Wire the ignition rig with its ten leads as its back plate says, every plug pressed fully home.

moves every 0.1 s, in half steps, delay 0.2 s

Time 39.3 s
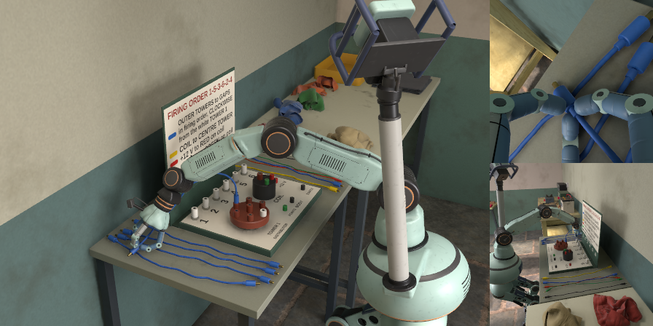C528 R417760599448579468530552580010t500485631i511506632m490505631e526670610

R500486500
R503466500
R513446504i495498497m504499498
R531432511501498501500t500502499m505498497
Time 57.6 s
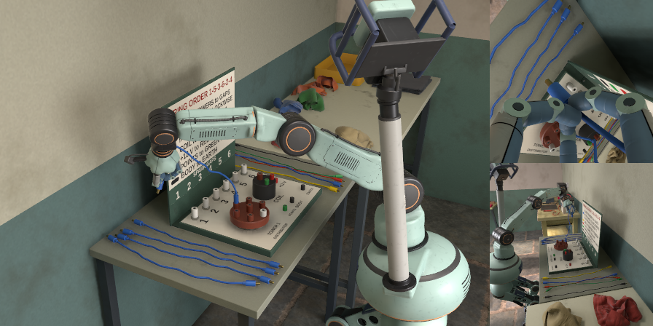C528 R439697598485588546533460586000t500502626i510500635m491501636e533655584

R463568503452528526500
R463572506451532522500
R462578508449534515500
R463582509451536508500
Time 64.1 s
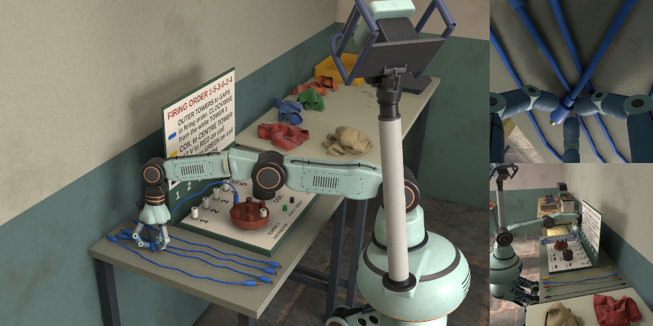C528 R430762603495598480597509522019t500477633i510506633m484509633e519696606

Rt500506498i496498497m505497497
Ri497498497
Rt500503499i498499499m503498499
R500502500t500503499
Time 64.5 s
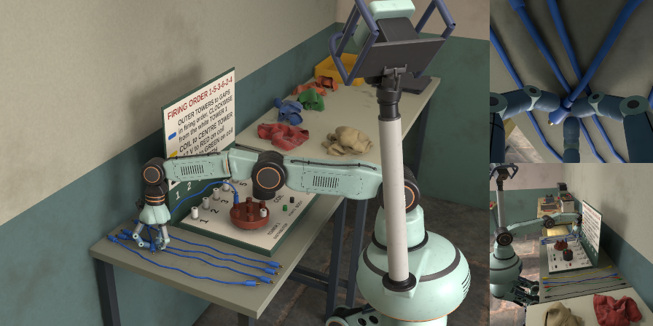C528 R430762603495598480597509522015t500479633i507504632m486508632e519696606

R500504500i498498499
Rt500504499m502498500
R500504500t500504498i498497498m502498499
Rt500505498i497497498m503498498
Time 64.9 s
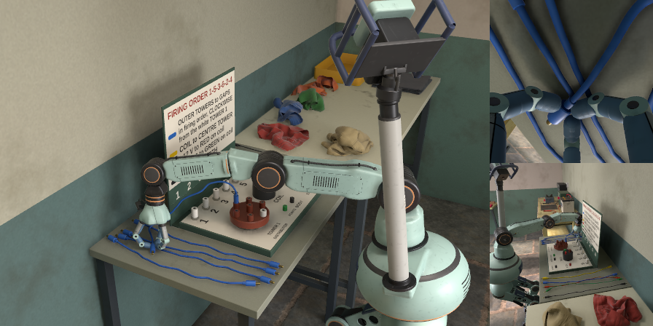C528 R430763603495598480597509522012t500480633i506505632m488508631e519696606

Rm503497498
hold
hold
Rt500506498i497496498
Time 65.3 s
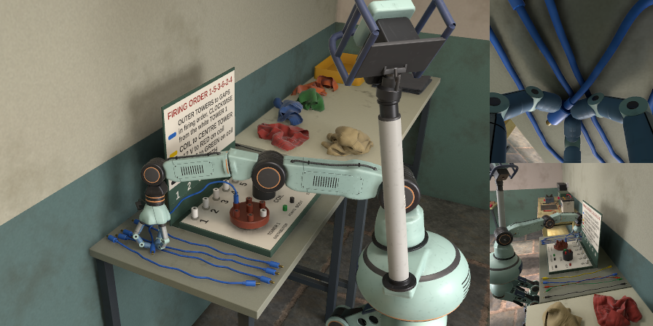C528 R430763603495598480597509522011t500480633i506505631m489508631e519696606

hold
hold
hold
hold
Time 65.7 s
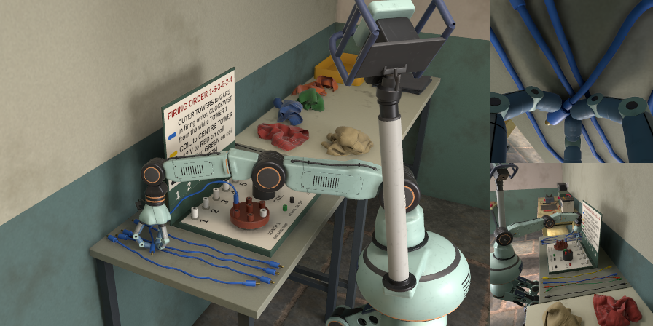C528 R430763603495598480597509523010t500480633i505505631m490508631e519696606

R500502500t500506497
R500500500t500504497i501499499m499498499
R500500494t500501499i508503501m495501501
R498500490t500499499i513506501m492503501
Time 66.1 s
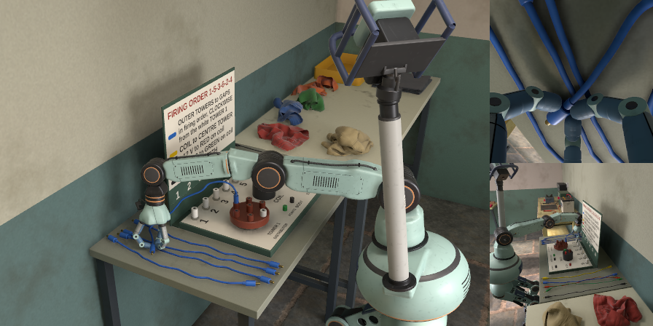C528 R430763603495598480597509523010t500480634i505505632m490508631e519696606

R498502493i513506501m492503501
R500504497t500498500i512506502m493502501
R500504500t500499500i510505503m497501501
Ri510505503
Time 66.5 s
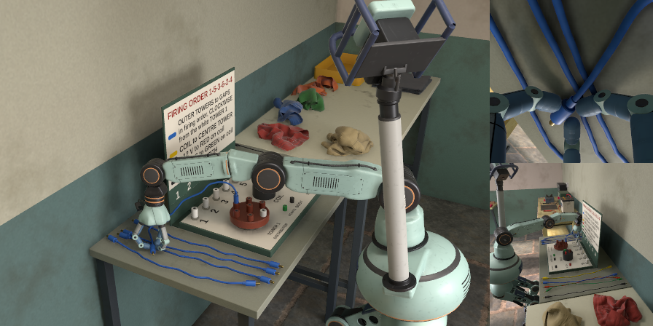C528 R430762602495598480597509522021t500479633i513508630m484510632e519696605

Ri509504504m501500500
Ri509504504
Ri508504505
hold
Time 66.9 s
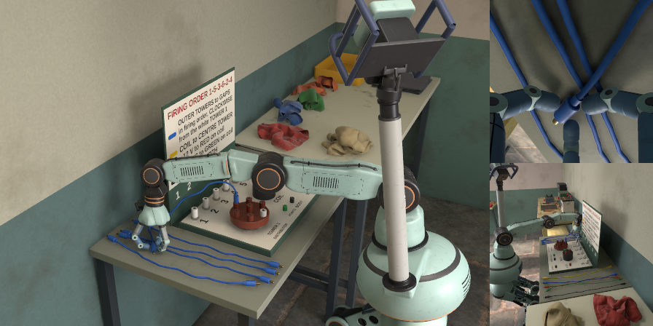C528 R430762601495598480597509522027t500478633i517510630m481511633e519696605

Rt500505500i500500503m504497500
Ri499499503
Rt500505500i498499502m504497500
Rt500499500i498499502m500500499
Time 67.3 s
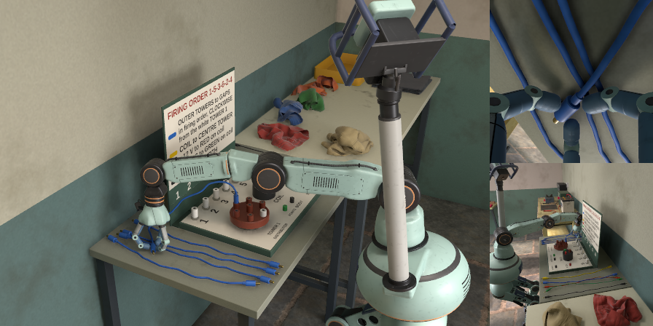C528 R430762601495598480597509522023t500481633i517510630m483510633e519696605

Ri498498501m500500499
Ri498498501
Ri497498502
hold
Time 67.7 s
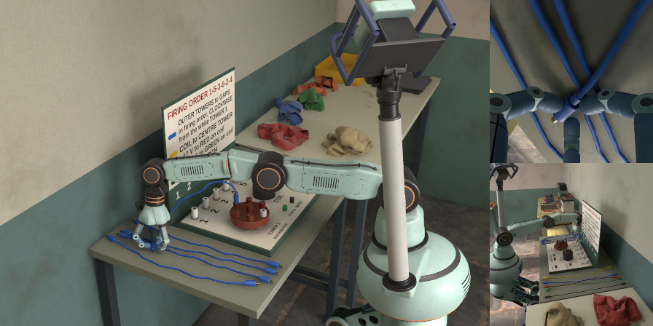C528 R430762602495598480597509522021t500481633i515509631m484510633e519696605

Ri497498501
Ri497498501
Ri497498501
Ri497498501
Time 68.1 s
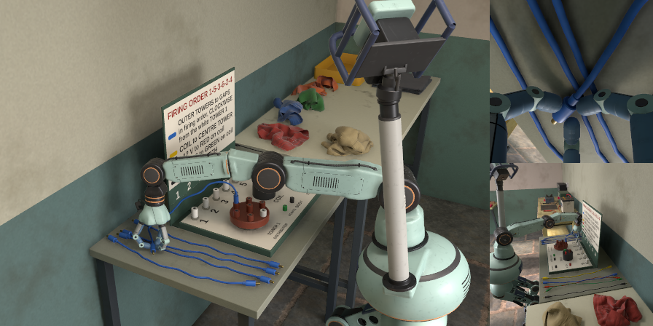C528 R430762602495598480597509522019t500481633i512507632m484510633e519696605

Ri496498501
Ri496498500
Ri496497500
Rt500503499i499499499m502498499
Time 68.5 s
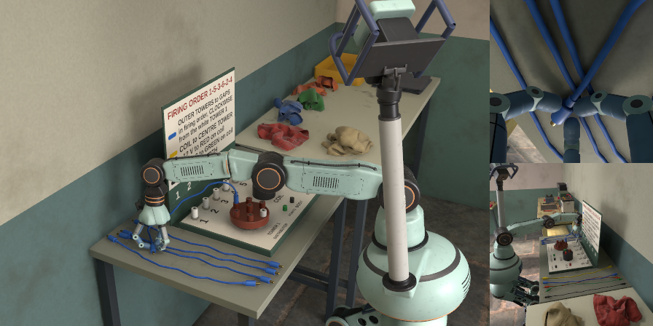C528 R430762602495598480597509522017t500480633i509506632m484510632e519696605

Rt500505497i497497497m505497497
hold
R500506497t500505498m504497498
R500506497i497497498
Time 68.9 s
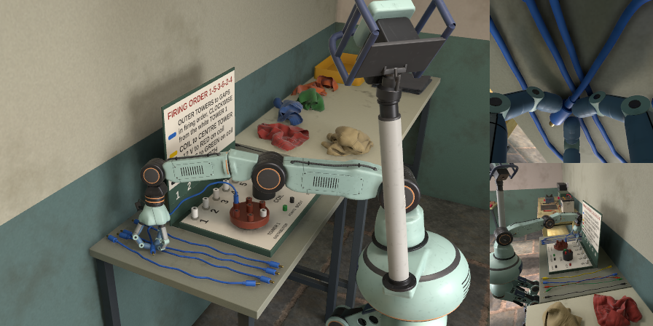C528 R430762602495598480597509522014t500481633i508505632m486509632e519696605

R500506497
R500508497
hold
hold
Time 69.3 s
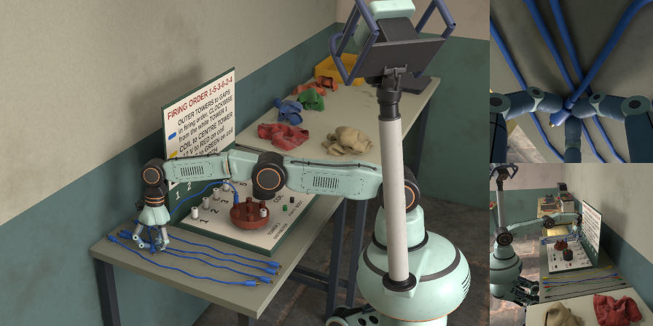C528 R430763602495598480597509522013t500481633i508505632m488509631e519696605

R501494496
R504482493500498500500
R521480478499486501500
R541486467499474501500
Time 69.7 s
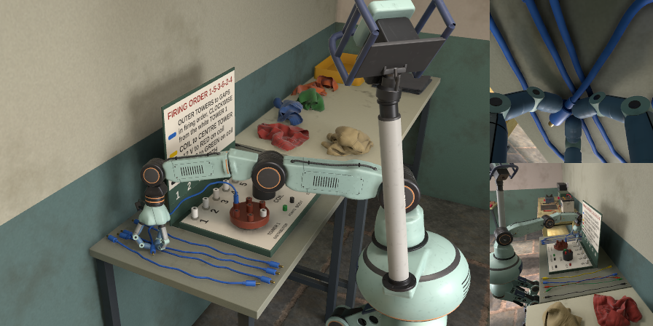C528 R430762602495598480597509522013t500481633i507505632m488509631e519696605

R553492457500470500500
R556496454500468500500
R560498455500466500500
R562498457501464499500
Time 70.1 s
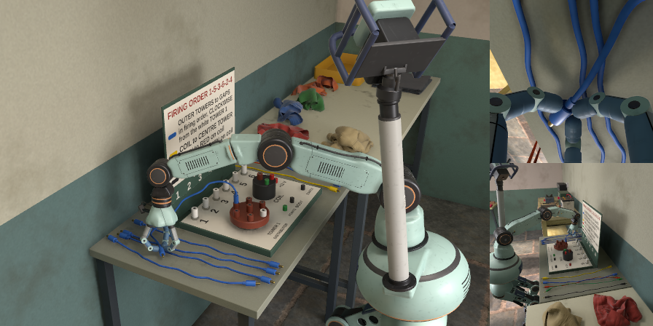C528 R439759594499598479591510540012t500481633i507506632m488509631e522677603

R563500461500464497500
R565502465499466499500
R569502469499464499500
R569502469500464500500
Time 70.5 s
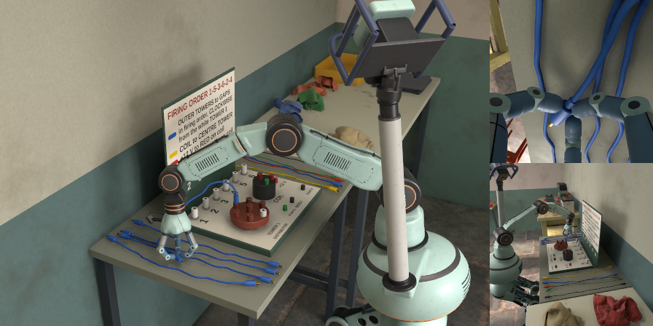C528 R450759586504598480579510560012t500481633i507506632m488509631e528663600

R563502472501468499500
R558504475501470499500
R538512484499480499500
R517520494499492499500
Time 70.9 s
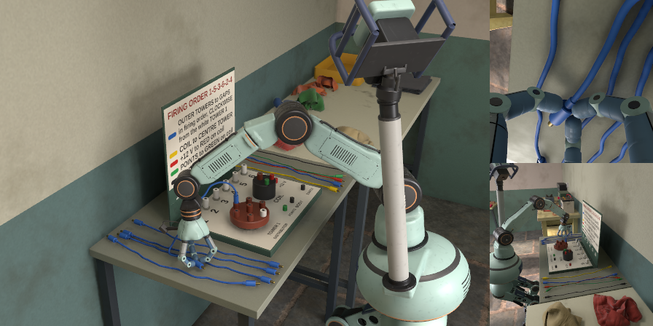C528 R465760579509598481561510578012t500481633i507506632m488509631e533653597

R506516497
R501506499
hold
hold
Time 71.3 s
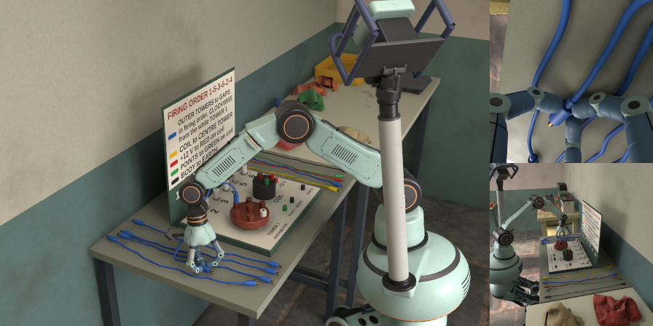C528 R470763577511598482554510584012t500481633i507506632m488509631e534652596

R500500500500498500500t500504498i498497498m501498499
Rt500501500i499499500m500499500
Rt500499500i501501500m499501500
Rt500496500i503502500m497502500
Rt500494500i505503500m495503500
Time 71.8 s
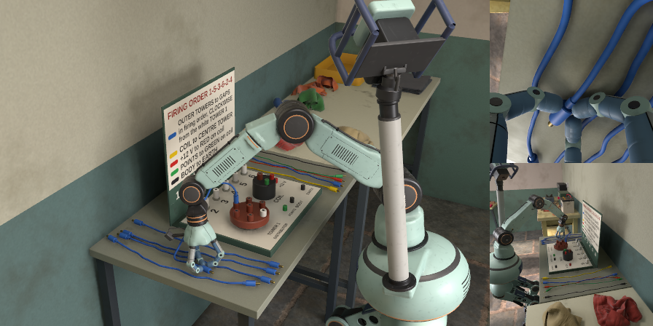C528 R470763577511598482553510584012t500481633i507506632m488509631e534652596

Ri511505500m495501501
Rt500500499
Ri507502500m497500501
Rt500503500m498500501
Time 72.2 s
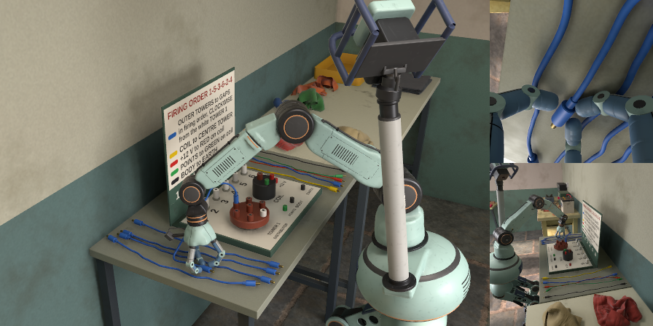C528 R470763577511598482553510584023t500476633i512509632m484511631e534652596

hold
R499498501
R499490501
R500482500
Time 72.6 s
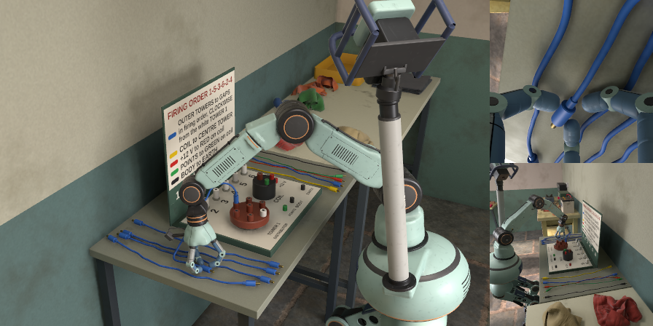C528 R470763577511598482553510584027t500478633i518511632m482511632e534652596

R501472499
R500470500
R500480500
R500494500
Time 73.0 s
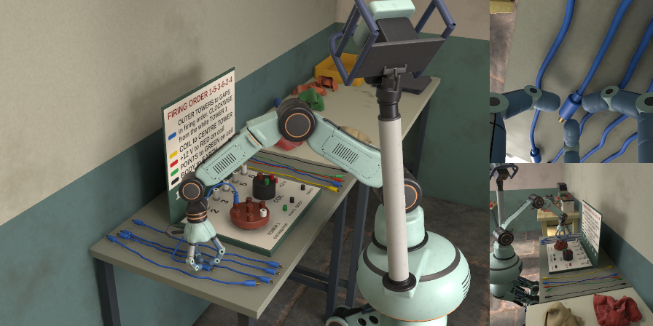C528 R470760577511598482553510584027t500479633i518511632m482511633e535650596

hold
hold
hold
R500482500t500502499i498499500m502499499
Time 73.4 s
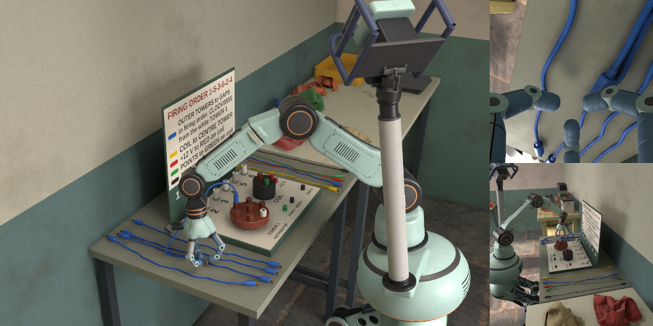C528 R470756577511598482553510584027t500479633i518511632m482511633e536649596

R500464500500498500500t500506497i494496497m507496496
R499462501499482499500t500503499i497498499m503498499
R499468504496464499500t500506497i493496496m507496496
R497474506491450497500t500498501i502502502m497501502
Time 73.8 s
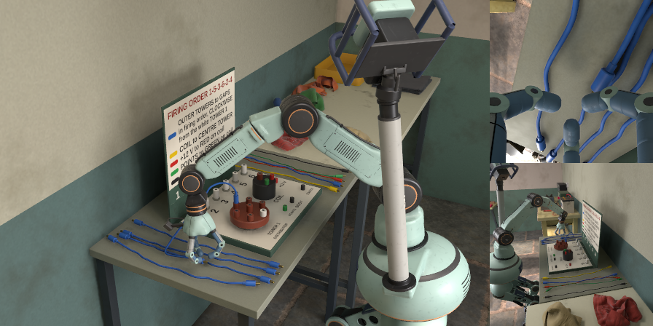C528 R470753577511598482553510584023t500481632i517510632m484510632e537647597

R497476509490444496500i503502502
R496480513490442496500t500496502
R493484516487442496500
R489488517484440496500
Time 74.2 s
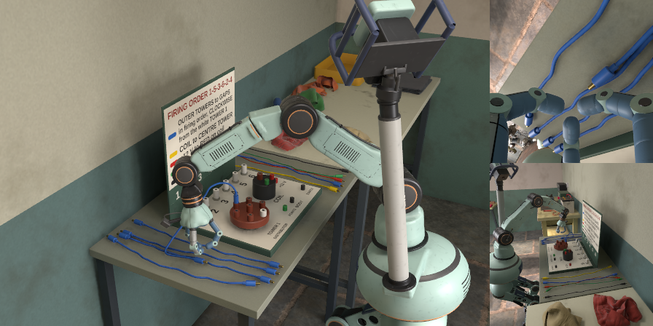C528 R470746578519596482522514597019t500482631i515509631m485508631e536649597

R485494519484442496500
R482500516482444496500
R480506514480442495500
R480514512479444496500
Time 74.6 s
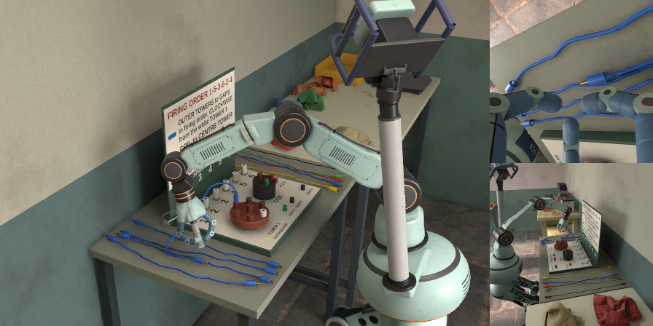C528 R468744582530594483480524595023t500480632i517510632m483509632e531656597

R483518509479446496500
R489520506480452497500
R494522503482458496500
R499526501483464497500
